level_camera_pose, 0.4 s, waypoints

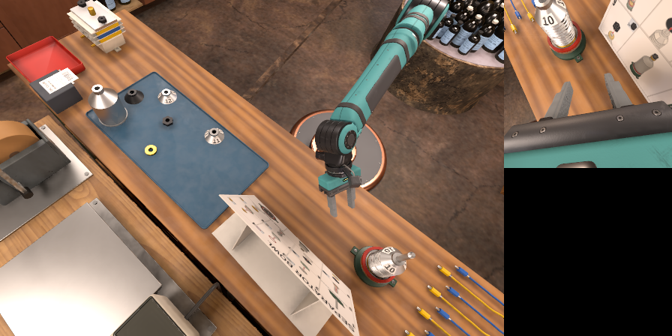R 325 726 260, 28 76 -58, -90 0 -44, 54. Base. Camera 874, 7 88 46, 100 -8 0
R581682315528576442410500456054 B500500500

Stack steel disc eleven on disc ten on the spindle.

R550687340528577442410500456054
